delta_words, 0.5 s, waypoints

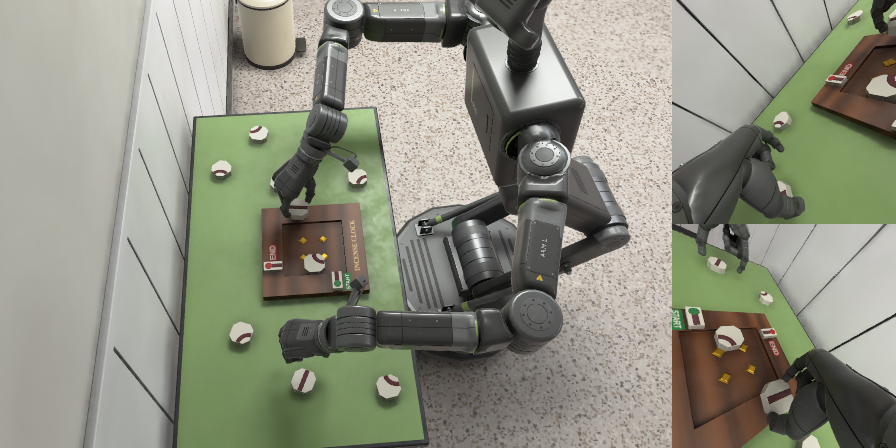R -83 1164 803, 0 100 0, -75 0 -66, 30, tips 15 15 124, 15 74 125, 7 45 63, -10 42 56, -22 42 51. L -56 1169 463, 0 100 1, 97 0 -26, 48, tips 15 -4 125, 15 -89 125, 6 -44 74, -10 -40 66, -22 -40 59. Camera 2027, 0 84 54, 100 -1 0

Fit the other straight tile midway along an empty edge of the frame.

R right 34 down 5 near 37 ccw 7 close 15t500513499i501488498m500500500r500500500l501499501 L left 3 down 14 near 53 cw 5 close 1t500499500i500500500m500500499r500500500l500500500
